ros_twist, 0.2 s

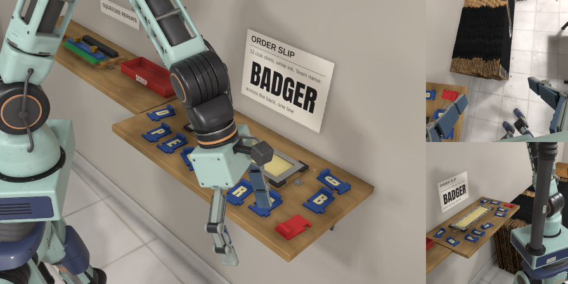R 444 -281 194, 32 -20 -93, -55 -83 -1, 138. Base. Camera 281 -818 752, 14 82 -56, 99 -13 6

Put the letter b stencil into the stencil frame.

twist: {linear: {x: -0.019, y: -0.005, z: 0.001}, angular: {x: 0.02, y: 0.07, z: 0.05}}
gripper: {position: 0.138}
cmd_vel: {linear: {x: 0.000, y: 0.000}, angular: {z: 0.00}}
